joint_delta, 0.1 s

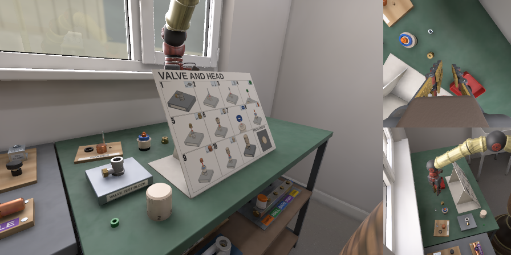R joints 43 52 17 55 0 56 -64, 600 -523 884, 0 0 -100, 37 -93 0, 26. Torso joints 249. Base. Camera 241 48 1046, 42 -85 -31, -89 -45 4

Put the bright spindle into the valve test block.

R460498501502503499538500 B500500500
